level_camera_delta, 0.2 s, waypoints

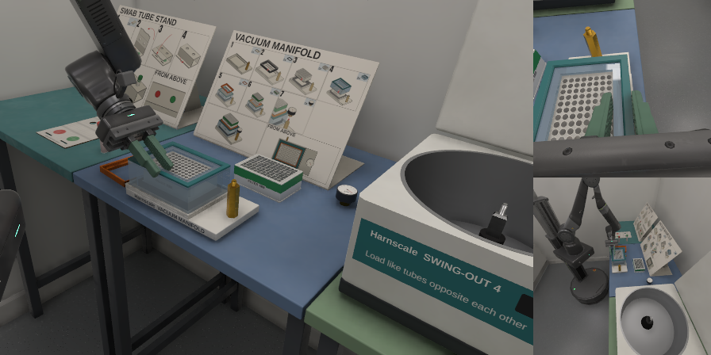R -166 370 708, 67 57 -47, -57 0 -82, 22. Base. Camera 1281, 4 47 88, 100 -9 0

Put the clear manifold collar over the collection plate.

R500500500500500500511 B500500500
